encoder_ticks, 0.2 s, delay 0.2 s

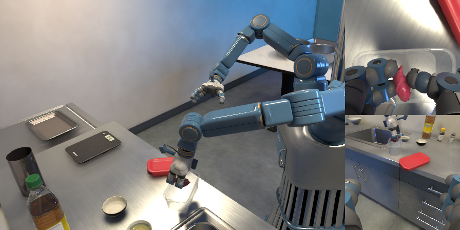R joints 48 46 45 113 49 34 -43, 498 -64 162, 29 92 -26, 95 -31 0, 110, tips 0 -67 116, 15 66 117, -15 66 117. L joints 49 54 53 72 120 -59 -99, 601 385 87, 28 -8 -96, -29 -96 0, 8, tips 0 16 107, 15 -15 109, -16 -15 109. Torso joints 227. Camera 477 1164 751, 14 -87 -47, -99 -10 -10
2592,2571,2561,3331,2602,2432,1559,110,0,-67,116,15,66,117,-15,66,117,2605,2657,2654,2870,3409,1373,922,8,0,16,107,15,-15,109,-16,-15,109,227

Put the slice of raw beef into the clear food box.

2592,2571,2561,3331,2602,2432,1559,110,0,-67,116,15,65,117,-15,66,117,2609,2701,2627,2876,3377,1418,931,8,0,16,107,15,-14,108,-16,-15,109,227
